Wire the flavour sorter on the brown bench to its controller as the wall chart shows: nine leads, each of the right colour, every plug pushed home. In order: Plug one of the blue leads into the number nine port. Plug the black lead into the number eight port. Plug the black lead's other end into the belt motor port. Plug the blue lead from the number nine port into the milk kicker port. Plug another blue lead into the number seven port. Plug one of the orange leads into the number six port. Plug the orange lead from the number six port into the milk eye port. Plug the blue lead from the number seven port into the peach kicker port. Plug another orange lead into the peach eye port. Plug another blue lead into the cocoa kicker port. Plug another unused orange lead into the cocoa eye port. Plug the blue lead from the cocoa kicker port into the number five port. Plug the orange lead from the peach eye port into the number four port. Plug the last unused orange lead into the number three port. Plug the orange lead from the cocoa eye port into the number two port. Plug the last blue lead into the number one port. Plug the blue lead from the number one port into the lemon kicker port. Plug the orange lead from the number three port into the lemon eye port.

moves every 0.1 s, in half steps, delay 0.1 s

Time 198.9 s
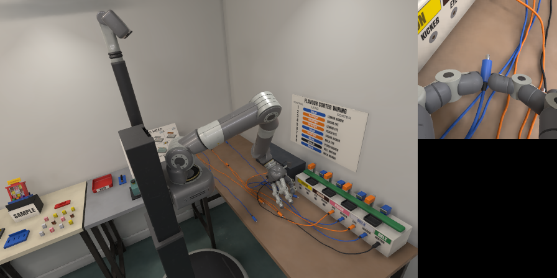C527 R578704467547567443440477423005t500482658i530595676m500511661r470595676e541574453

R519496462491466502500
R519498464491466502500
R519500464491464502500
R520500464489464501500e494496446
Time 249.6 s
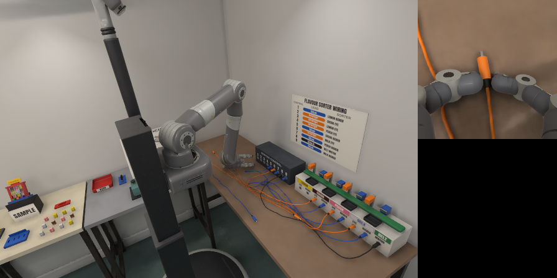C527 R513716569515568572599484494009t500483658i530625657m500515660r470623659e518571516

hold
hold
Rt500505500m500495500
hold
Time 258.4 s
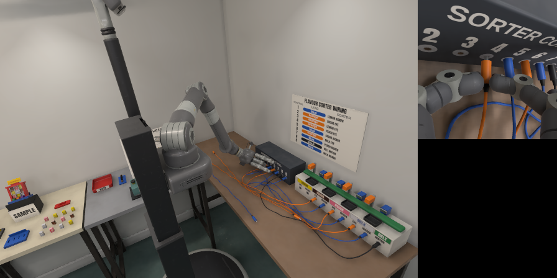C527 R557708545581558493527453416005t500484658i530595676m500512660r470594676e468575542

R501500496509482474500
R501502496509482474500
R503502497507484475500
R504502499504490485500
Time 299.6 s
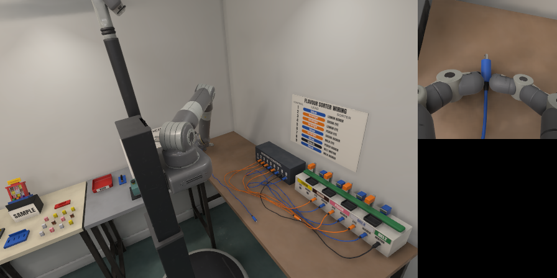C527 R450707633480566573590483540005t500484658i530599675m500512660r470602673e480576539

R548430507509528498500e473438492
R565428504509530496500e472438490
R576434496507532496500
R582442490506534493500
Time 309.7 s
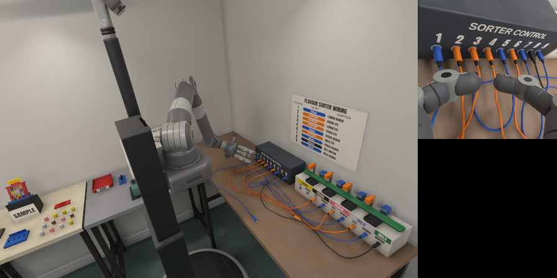C527 R536689550587548485506460409013t500481658i530625657m500517660r470624657e457562540

R481466418506538500500e509460484
R482472416508538500500
R483478414508538500500
R483484412506538500500
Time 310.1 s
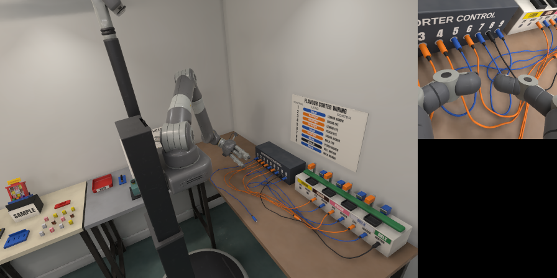C527 R532682532580549466481466408013t500481658i530625657m500517660r470625656e459552536

R483490412506538500500
R483496412508538500500
R484504410508538500500
R486510409508538500500
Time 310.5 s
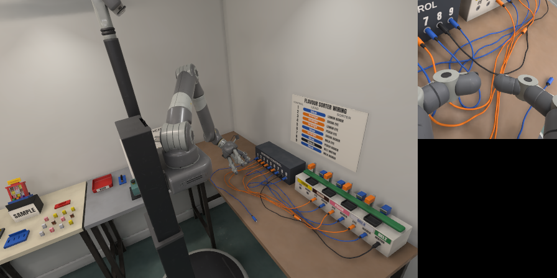C527 R528679513568552449456473414013t500481658i530625657m500517660r470625656e463547533

R487516413508538502500
R487520413508538502500
R489526414508538502500
R488532416508536500500
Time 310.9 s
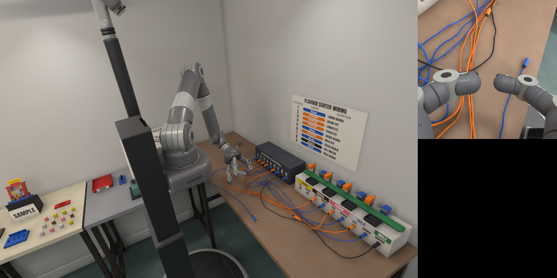C527 R524683493551556435434478428013t500481658i530625657m500517660r470625656e470547532

R490536418508536500500
R491540421510536503500
R492546423510536503500
R493548428508534500500
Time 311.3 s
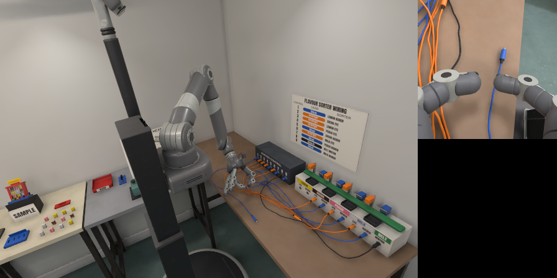C527 R522691475532561427417482448013t500481658i530625657m500517660r470625656e482551531

R496548434508532500500e582534475
R497546445508528502500e589528465
R502540457508524502500e574526465
R503524476506514502500
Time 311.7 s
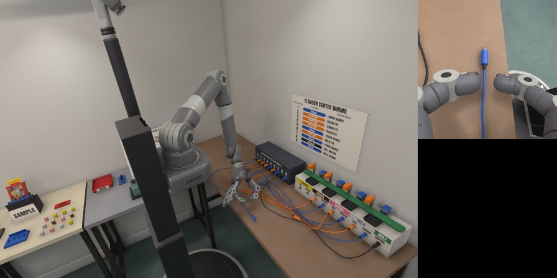C527 R520702460514565425406484469013t500481658i530625657m500517660r470625656e499559526

R500506494502504501500
hold
R500500500
R501504496
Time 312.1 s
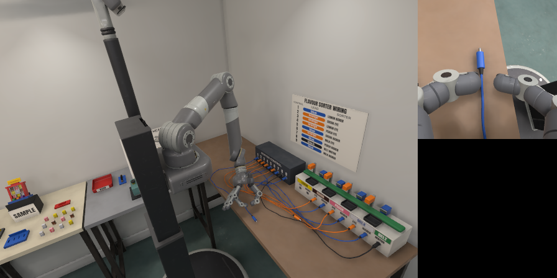C527 R520705457509567426405484474013t500481658i530625657m500517660r470625656e504561523

R504514485
R508526473500502500500
R510534465
R511534468
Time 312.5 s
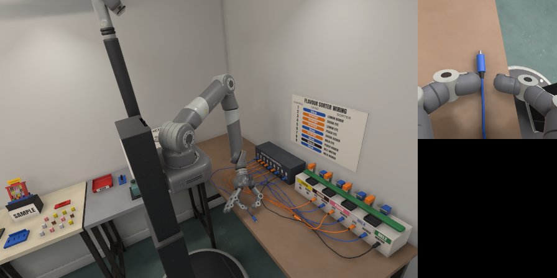C527 R521708454508566426405484475013t500481658i530625657m500517660r470625656e506565524

R506530479
R503524490t500504500m500496500
R501514496t500505500m500495500
R500508500m500495500
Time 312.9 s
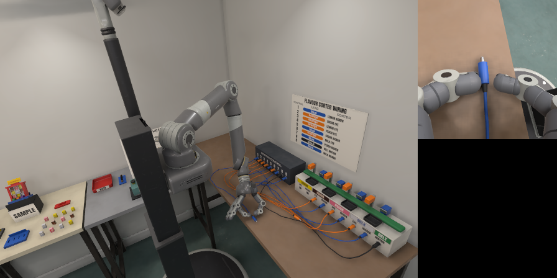C527 R522715449508566426404484475012t500481658i530625657m500517660r470625656e508573524

R500506500t500504500m500495500
Rt500499500m500499499
Rt500501499i500498502m500495497r500497503
R500502500500502500500t500504497i500494505m500491495r500494505
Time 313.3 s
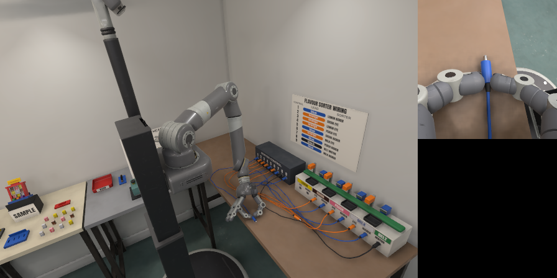C527 R522716449508567426405484475005t500484658i530625657m500513661r470625656e508574524

Rt500505496i500493506m500489494r500493506
Ri500492506r500492506
Rt500506496i500492506r500492506
Rt500506497i500492506r500492506
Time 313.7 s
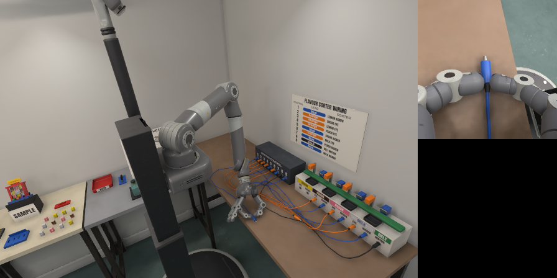C527 R522716449508567426404484476005t500484657i530618663m500513660r470618662e509574524

R500498500i500492505r500492505
R500490500i500492505r500492505
R502480501502498501500i500492505r500492505
R506466502506494502500t500507496i500492505r500492505
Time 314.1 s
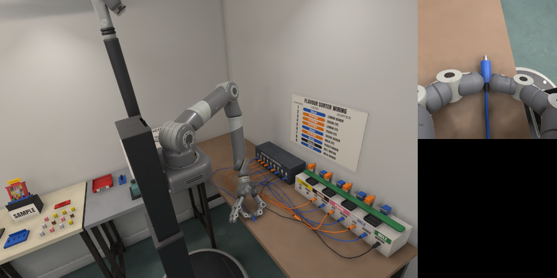C527 R522715449508567426404484476005t500484658i530608670m500512660r470608669e509573524

R510456501509490505500i500493504r500492504
R520452503514482510500m500490495r500493503
R530454504517476513500r500494503
R538460506517474513500
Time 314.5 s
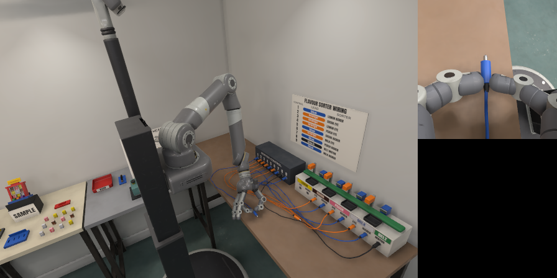C527 R525706450511572432407482466005t500484658i530599675m500512660r470598675e507561521

R543464508515472514500i500498501
R549468512512470516500
R553470511510468515500
R557474512506468514500
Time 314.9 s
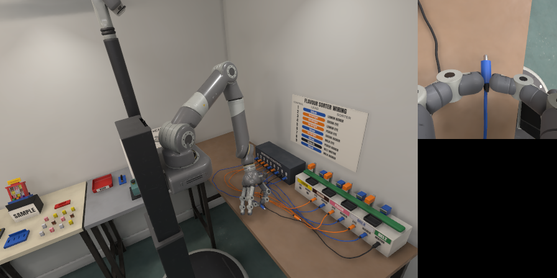C527 R534698452516581443420477445005t500484658i530598675m500512660r470595676e509547513

R556476514503468513500
R558480516501466513500
R558484514497466510500
R558488516496466505500
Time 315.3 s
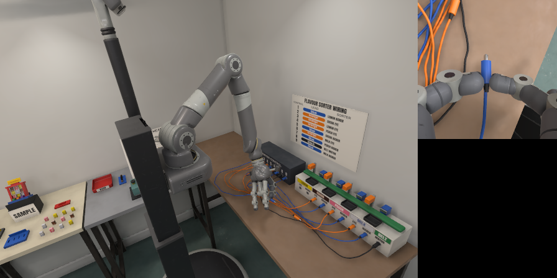C527 R547693455520584450439471426005t500484658i530597676m500512660r470595677e513539501

R556492516495464505500
R556496516493464502500
R554498515492464498500
R551502517491466495500
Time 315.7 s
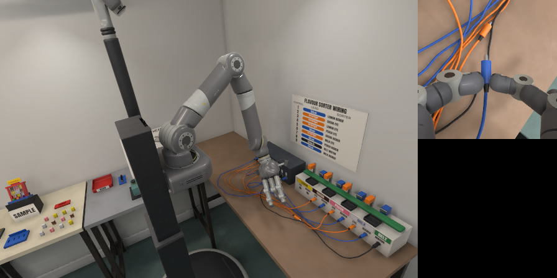C527 R560691458529583453462465414005t500484658i530597676m500512660r470595677e515539500

R548506515491466493500
R546512515492464492500
R542514512493466490500
R538520513493466488500
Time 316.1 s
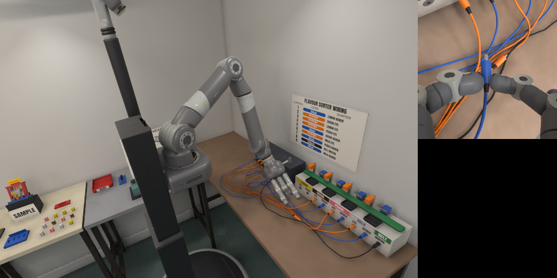C527 R571693462544579458485460410005t500484658i530597676m500512660r470595677e514544505

R536524512495466488500
R532526511497466487500
R528530510498466485500
R523532508499466483500
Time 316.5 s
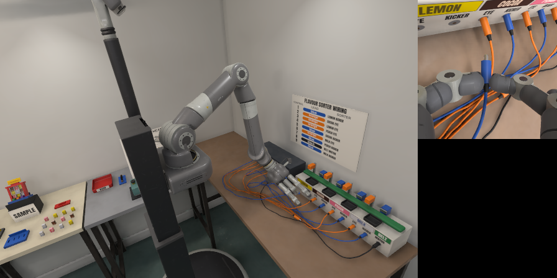C527 R580697464560573467505456410005t500484658i530597676m500512660r470595677e521551503

R521534508500466484500
R517536505502466484500
R512534503502468484500
R505522504503480488500
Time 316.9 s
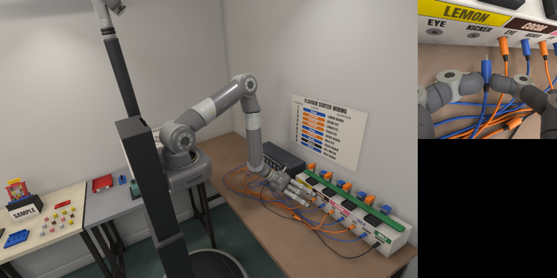C527 R585705466575565484522453415005t500484658i530597676m500512660r470595677e529564500

hold
hold
hold
hold
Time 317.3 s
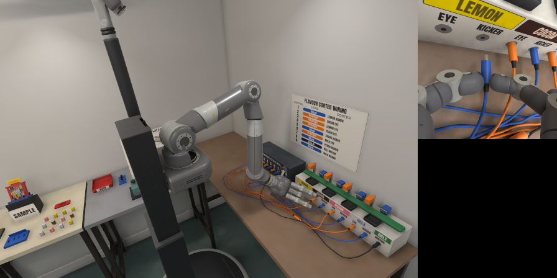C527 R586707467579561491527453416005t500484658i530597676m500512660r470595677e532569498

R509500505499504504500
R518500511497508510500
R520500516497508512500
R517500515497508510500
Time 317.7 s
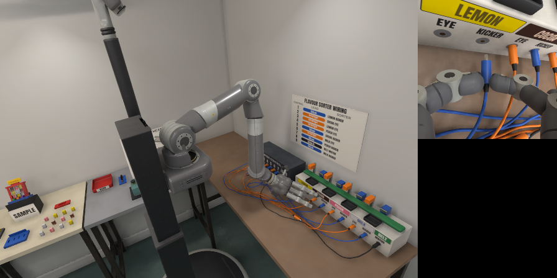C527 R588707468577563489526453416005t500484658i530597676m500512660r470595677e531568499

R513498512498506506500
R509498507
R507500504
R508500502501498498500
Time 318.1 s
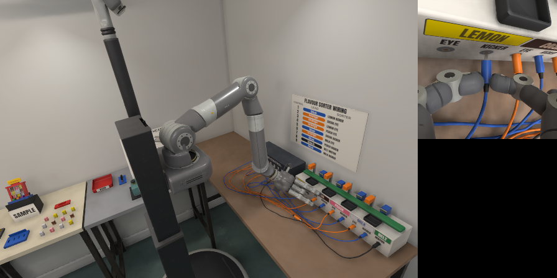C527 R591707471573567485525453415005t500484658i530597676m500512660r470595677e529565500

R504500499503492490500
R503500497505486481500
R502502494509484476500
R501502496509482474500
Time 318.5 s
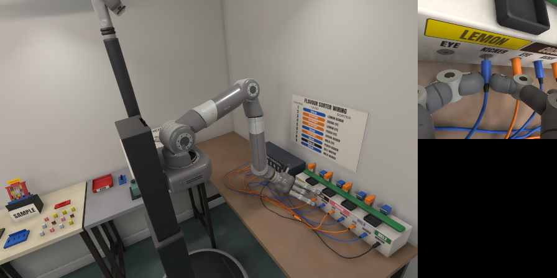C527 R592707471578561490526453416005t500484658i530597676m500512660r470595677e531569499

R501502496508482473500
R501502496507482475500
R501502496509482476500
R501502496509482476500
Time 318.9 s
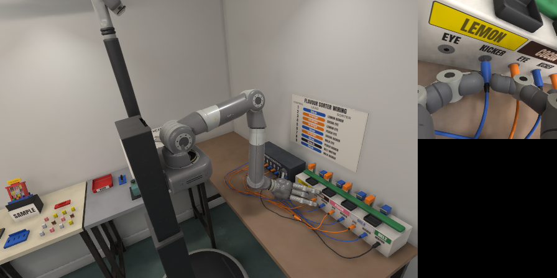C527 R592707470589546504529453417005t500484658i530597676m500512660r470595677e536581495

R502500499504488485500
R504500501502496494500
R505498504
R507500504
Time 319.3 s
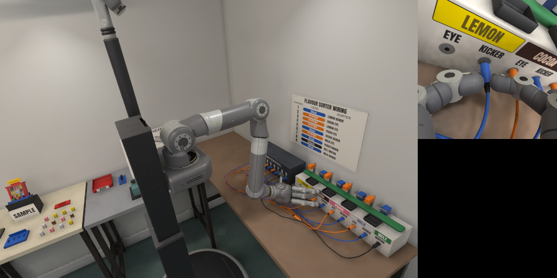C527 R592707470593535514530452417005t500484658i530597676m500513660r470595677e538589491

hold
hold
hold
R504500501t500503498m500495497
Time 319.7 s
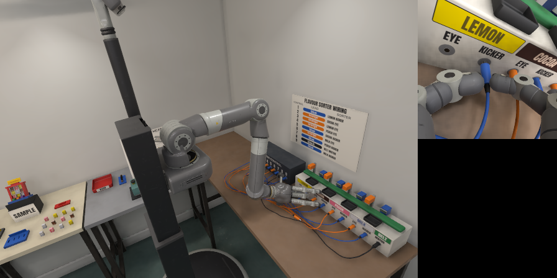C527 R593707470593535514530452417005t500484657i530597676m500513660r470595677e538589491

R502500501t500500499m500499500
R500500500t500498500m500501500
R498500499t500497500m500503500
R493504494498504508500t500497500m500504500
R489506489496506513500t500498500i500509495m500504500r500510495
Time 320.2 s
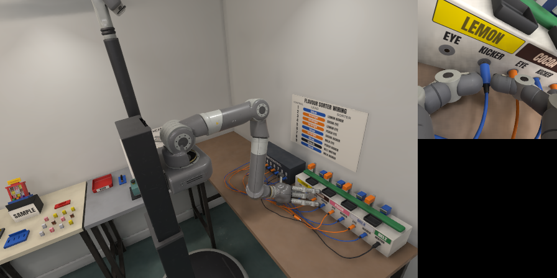C527 R593707470592536513530453417009t500482657i530597676m500514660r470595677e539589490

R487506488494506515500i500516491r500517491
R489508489494506515500i500516490m500501500r500519489
R491506493497504512500i500513491r500516489
Rr500512491
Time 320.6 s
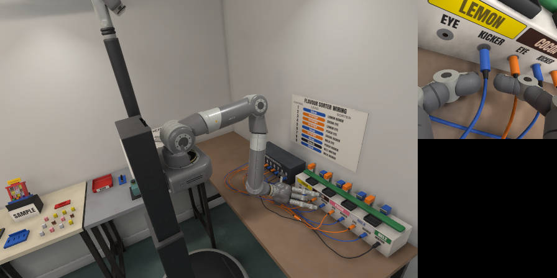C527 R590709467589546508532453418013t500481657i530613667m500517660r470612667e537585493

Ri500507494r500510492
Rt500504501i500509492m500495500r500507494
R502500501t500505501i500508493r500503497
Rm500495500
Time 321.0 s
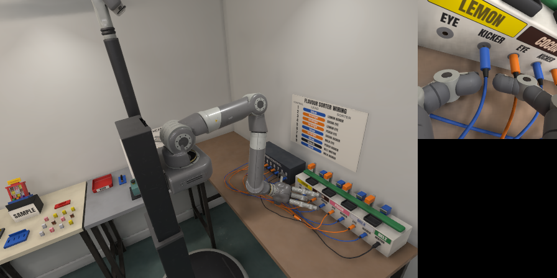C527 R590709467588547508532453418009t500482658i530618663m500515660r470624658e537584493

Rt500504500m500495500
Rt500504500m500495500
Rt500504500m500495500
Rt500500499m500494499
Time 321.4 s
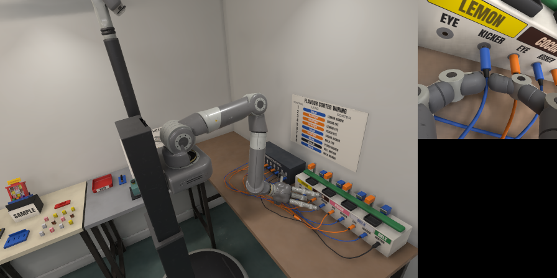C527 R590709467588547508532453418001t500486659i530622660m500510661r470621660e537584493

Rt500502498m500496497
Rt500505497i500499500m500493495r500501499
Rt500507496i500495504m500490494r500496503
Ri500492506r500493506
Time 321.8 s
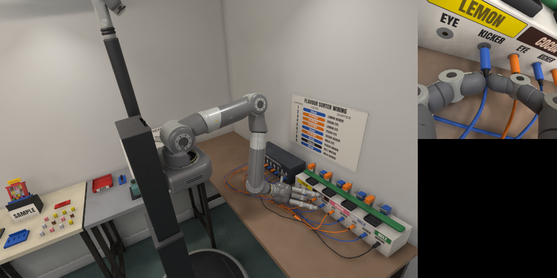C527 R590709467588547508532453418000t500486658i530619662m500509661r470620661e537584493

Ri500494505r500493505
R502498501i500496503r500495503
R501498502i500498501r500496503
R502496507r500493504
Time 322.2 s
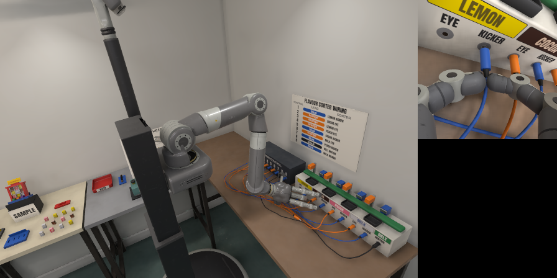C527 R590709467588547508532453418000t500486658i530610669m500509661r470610668e537583493

R508498508
R514498508i500496502r500497502
R520498510i500494503r500495502
R523498513
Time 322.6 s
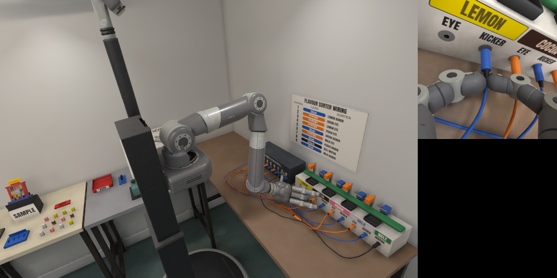C527 R590709468588547507532453418000t500486658i530606671m500509660r470605672e537583493

Ri500494503r500497502
Ri500494503r500495502
hold
Ri500495502r500498501
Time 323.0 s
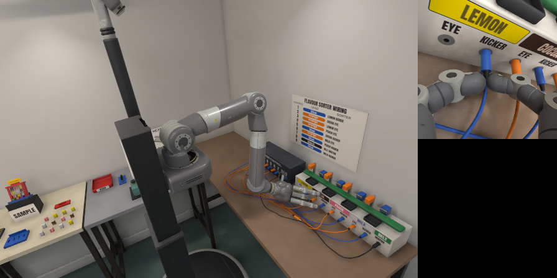C527 R591709469588547507532453418000t500486658i530599675m500509660r470598675e537583494

Ri500497501m500490495r500499500
R507498504t500504498i500506497m500494496r500507497
R500498500t500499499i500517491m500502498r500517490
R494498498t500495500i500526483m500507500
R490494497i500522484m500508500r500516489
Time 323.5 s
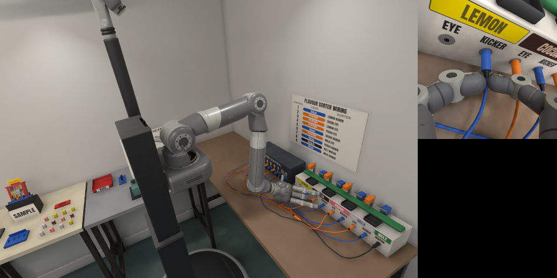C527 R591709469588547508532453418002t500486657i530607670m500511659r470608670e537583493

R484482498502502501500t500495501m500506501r500514489
R479472500504506499500t500498500m500502500e495476505
R477472500511516497500e495478505
R477478500516526496500
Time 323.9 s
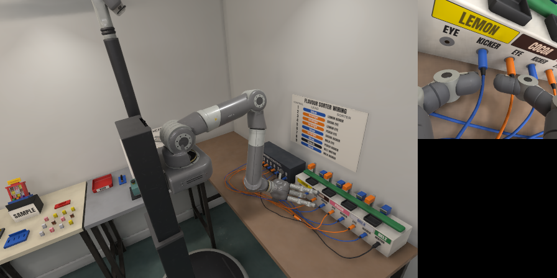C527 R587704468589546506529455415013t500481658i530624657m500517660r470623658e536579494

R478480496518530497500
R477484494518532497500
R477486492517534499500
R476488491516532502500
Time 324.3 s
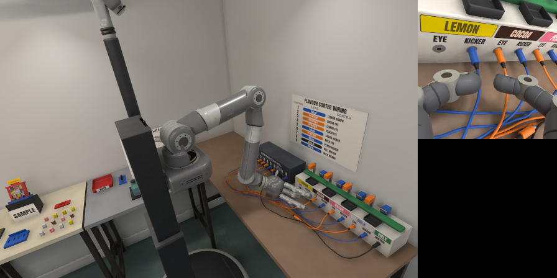C527 R582700467589544491507467406013t500481657i530625657m500517660r470624657e536575493

R478490490513532504500
R479492486513534504500
R481496486513534506500
R481498486512532510500
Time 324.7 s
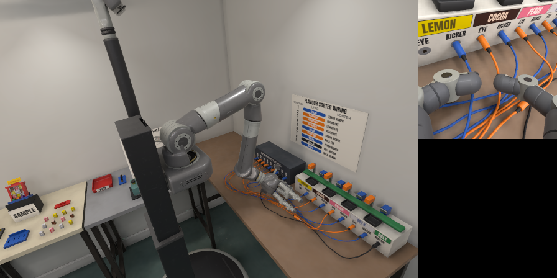C527 R577698464584548474483478404013t500481657i530625657m500517660r470624657e535569493

R483498485514532510500
R484500483513532512500
R483502485513532512500
R485502486515530513500
